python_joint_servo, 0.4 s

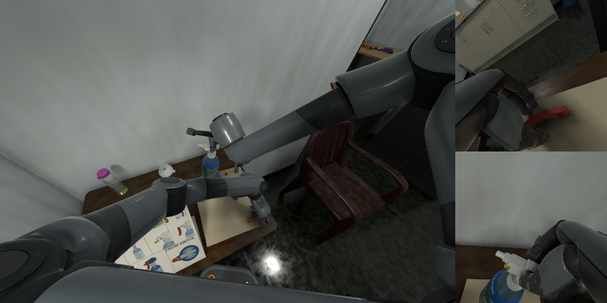R joints 114 36 -116 116 49 -47 132, 528 106 371, 1 25 -97, 100 2 2, 12, tips 17 32 124, 25 60 125, 6 61 124, -13 54 121. L joints 49 5 -79 57 93 -59 -88, 395 -114 28, 0 0 -100, 71 70 0, 32, tips 17 -22 123, 26 -71 125, 6 -71 125, -13 -40 66. Torso joints 822. Base. Head 6 49. Camera 128 8 804, 66 7 -75, 10 -100 0
right.servo_j([1.989, 0.631, -2.028, 2.032, 0.849, -0.826, 2.302])
right.gripper.move(0.012)
right.move_thumb(0.017, 0.032, 0.124)
right.move_index(0.025, 0.060, 0.125)
right.move_middle(0.006, 0.061, 0.124)
right.move_ring(-0.013, 0.054, 0.121)
left.servo_j([0.853, 0.091, -1.381, 1.003, 1.630, -1.038, -1.531])
left.gripper.move(0.032)
left.move_thumb(0.017, -0.022, 0.123)
left.move_index(0.026, -0.071, 0.125)
left.move_middle(0.006, -0.071, 0.125)
left.move_ring(-0.013, -0.040, 0.066)
torso.move(0.822)
base.move(0.000, 0.000, 0.000)
head.move(0.100, 0.849)

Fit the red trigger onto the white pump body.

right.servo_j([1.989, 0.633, -2.028, 2.034, 0.849, -0.826, 2.303])
right.gripper.move(0.000)
right.move_thumb(0.019, 0.052, 0.117)
right.move_index(0.024, 0.047, 0.120)
right.move_middle(0.006, 0.053, 0.121)
right.move_ring(-0.013, 0.053, 0.120)
left.servo_j([0.853, 0.090, -1.382, 1.001, 1.629, -1.037, -1.532])
left.gripper.move(0.024)
left.move_thumb(0.017, -0.027, 0.123)
left.move_index(0.025, -0.065, 0.125)
left.move_middle(0.006, -0.066, 0.125)
left.move_ring(-0.013, -0.040, 0.067)
head.move(0.101, 0.848)
